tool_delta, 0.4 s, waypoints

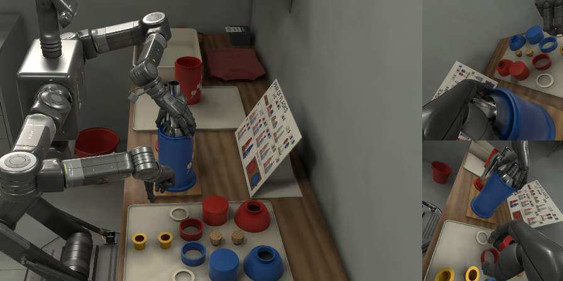R -126 989 1145, 0 100 0, 34 0 94, 36, tips 15 21 124, 23 72 125, 6 72 125, -10 40 66, -22 39 60. L -87 943 1425, 8 99 10, -89 3 45, 96, tips 15 17 120, 21 -109 123, 3 -108 125, -13 -106 122, -28 -100 105. Base. Camera 1181, 2 57 82, 100 -4 0

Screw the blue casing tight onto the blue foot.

R500500500500500500501t500499500i500500500m500500500r500500500l500500500 L498508505511503585498t500489502i500511503m500508501r500502501 B500500500
